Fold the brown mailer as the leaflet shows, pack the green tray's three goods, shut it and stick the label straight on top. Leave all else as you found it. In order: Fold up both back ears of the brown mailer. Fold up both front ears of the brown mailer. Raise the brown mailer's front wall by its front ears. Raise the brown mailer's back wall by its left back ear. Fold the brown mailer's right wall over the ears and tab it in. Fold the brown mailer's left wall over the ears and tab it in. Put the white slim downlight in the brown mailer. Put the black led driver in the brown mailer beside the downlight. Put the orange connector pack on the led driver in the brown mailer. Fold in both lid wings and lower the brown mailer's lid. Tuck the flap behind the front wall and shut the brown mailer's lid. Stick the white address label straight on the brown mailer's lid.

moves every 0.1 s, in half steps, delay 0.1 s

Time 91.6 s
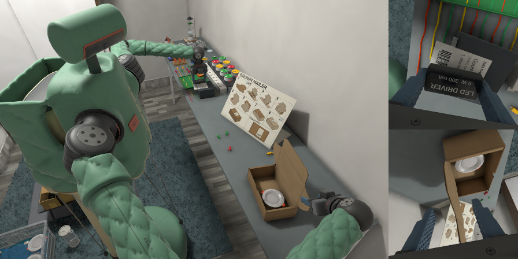C540 R596693379490570571401500486055e493657274 L499716633500600501595500530074e373641626

L537502371498502499500e561482520
L538502369500504500500e575478523
L538502367e587480523
L538502369498502499500e596476522
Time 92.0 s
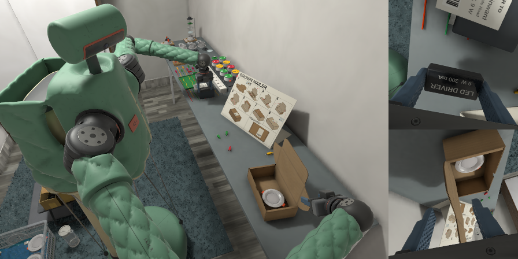C540 R596693379490570571401500486055e493657274 L507716605500600501596500528074e383638629

L539502372498502499500e609464522
L539502372498504499500e623462518
L541502372
L542502375498502499500
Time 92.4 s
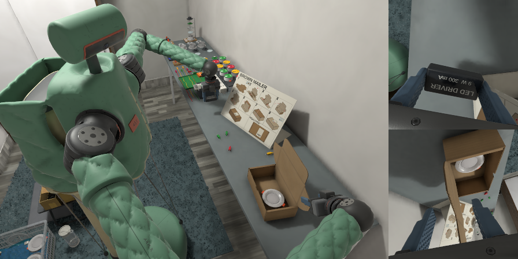C540 R596693379490570571401500486055e493657274 L516716577500600501597500526074e404632633

L544502376498504499500
L544502376
L546500374498504499500e675448470
L546500376e677450458
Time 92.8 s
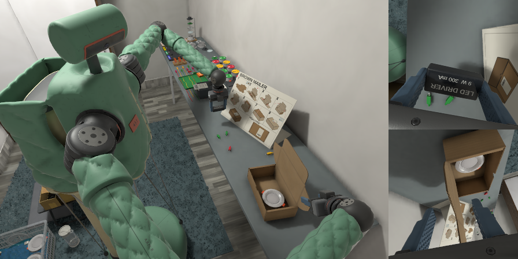C540 R596693379490570571401500486055e493657274 L526717550500600501597500524074e435622633

L548498377500504500500e677454445
L545502378e670464433
L548502375498504499500e665468423
L548502375e656474413
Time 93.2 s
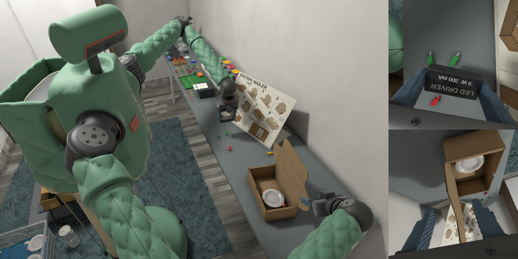C540 R596693379490569571401500486055e493657273 L537716522500600501598500522074e470613623

L547502379498502499500e643480409
L548500377498504499500e637484399
L548500377e626490395
L546502381500504500500e613498395
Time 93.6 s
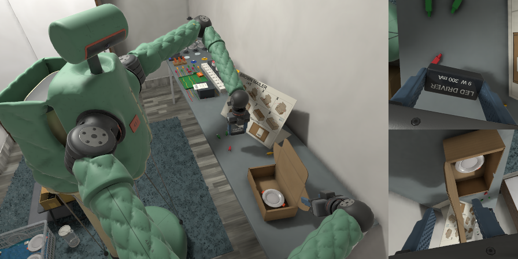C540 R596693378490569571401500486055e493657273 L548716495500600501598500519074e501609604

L546504376e610502385
L546502376498504499500e598500383
L543506379e588504382
L541506379499502497500
